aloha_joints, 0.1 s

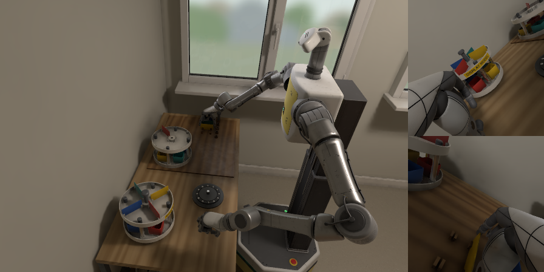R joints 6 63 -40 101 25 -35 57, 544 -441 52, 2 12 -99, 100 -6 2, 60, tips 10 -2 134, 17 102 137, 7 47 73, -11 44 65. L joints -26 73 -14 120 26 -19 36, 440 476 148, 20 -5 -98, -94 27 -21, 12, tips 16 -31 122, 18 -72 124, 7 -47 80, -11 -43 71. Torso joints 812. Base. Camera 394 1145 1129, 9 -80 -59, -99 -12 2
[-0.456, 1.272, -0.242, 2.090, 0.455, -0.332, 0.623, 0.12, 0.016, -0.031, 0.122, 0.018, -0.072, 0.124, 0.007, -0.047, 0.080, -0.011, -0.043, 0.071, 0.097, 1.094, -0.694, 1.771, 0.428, -0.606, 0.998, 0.58, 0.010, -0.002, 0.134, 0.017, 0.102, 0.137, 0.007, 0.047, 0.073, -0.011, 0.044, 0.065, 0.812, 0.000, 0.000, 0.000]

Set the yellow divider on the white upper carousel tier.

[-0.457, 1.272, -0.242, 2.090, 0.455, -0.332, 0.623, 0.11, 0.016, -0.030, 0.122, 0.018, -0.072, 0.124, 0.006, -0.048, 0.080, -0.011, -0.043, 0.071, 0.096, 1.105, -0.689, 1.788, 0.433, -0.614, 1.003, 0.43, 0.010, 0.023, 0.134, 0.017, 0.083, 0.138, 0.007, 0.047, 0.070, -0.011, 0.045, 0.063, 0.812, 0.000, 0.000, 0.000]
